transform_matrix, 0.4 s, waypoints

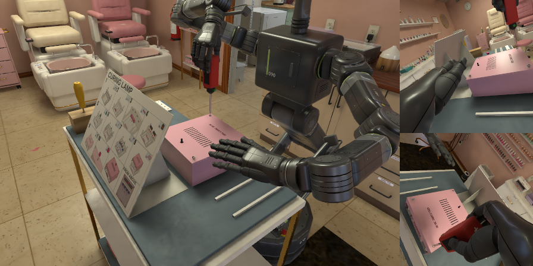R 412 -57 296, 0 2 -100, 86 50 1, 31, tips 31 25 123, 18 74 126, 2 69 125, -13 62 120, -28 67 109. L 566 294 148, -14 -50 -85, -38 82 -42, 30, tips 55 -104 74, 27 -144 97, 4 -154 102, -18 -145 98, -40 -122 85. Base. Camera 975 626 577, -52 -67 -53, -80 60 2
right matrix: -0.505 0.863 -0.001 0.412 0.863 0.505 0.017 -0.057 0.015 0.007 -1.000 0.296; gripper: 0.031; thumb: 0.031 0.025 0.123; index: 0.018 0.074 0.126; middle: 0.002 0.069 0.125; ring: -0.013 0.062 0.120; little: -0.028 0.067 0.109
left matrix: -0.913 -0.382 -0.144 0.566 -0.264 0.822 -0.505 0.294 0.311 -0.423 -0.851 0.148; gripper: 0.030; thumb: 0.055 -0.104 0.074; index: 0.027 -0.144 0.097; middle: 0.004 -0.154 0.102; ring: -0.018 -0.145 0.098; little: -0.040 -0.122 0.085
base: 0.000 0.000 0.000

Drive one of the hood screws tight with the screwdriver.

right matrix: -0.537 0.843 -0.010 0.410 0.843 0.537 0.018 -0.057 0.020 0.001 -1.000 0.304; gripper: 0.016; thumb: 0.022 0.061 0.108; index: 0.019 0.046 0.117; middle: 0.003 0.060 0.121; ring: -0.012 0.063 0.121; little: -0.028 0.068 0.109
left matrix: -0.913 -0.382 -0.143 0.566 -0.266 0.823 -0.502 0.294 0.310 -0.420 -0.853 0.148; gripper: 0.029; thumb: 0.055 -0.103 0.074; index: 0.027 -0.143 0.097; ring: -0.018 -0.145 0.096
